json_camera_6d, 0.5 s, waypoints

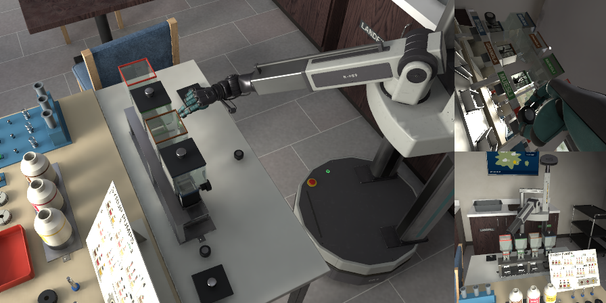R -162 -146 1600, -85 49 21, -24 2 -97, 29, tips 15 24 122, 24 68 123, 7 69 123, -8 29 64, -17 31 56. Base. Camera 1322, -1 -60 -80
{"arm": {"position": [-0.162, -0.146, 1.600], "rotation": [0.475, 0.874, -0.101, -0.237, 0.017, -0.971], "gripper": 0.029, "thumb": [0.015, 0.024, 0.122], "index": [0.024, 0.068, 0.123], "middle": [0.007, 0.069, 0.123], "ring": [-0.008, 0.029, 0.064], "little": [-0.017, 0.031, 0.056]}, "base": [0.000, 0.000, 0.000]}

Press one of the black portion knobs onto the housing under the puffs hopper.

{"arm": {"position": [-0.208, -0.184, 1.580], "rotation": [0.376, 0.924, -0.064, 0.209, -0.152, -0.966], "gripper": 0.014, "thumb": [0.017, 0.043, 0.116], "index": [0.023, 0.058, 0.121], "middle": [0.006, 0.059, 0.120], "ring": [-0.008, 0.028, 0.063], "little": [-0.016, 0.031, 0.057]}, "base": [0.000, 0.000, 0.000]}
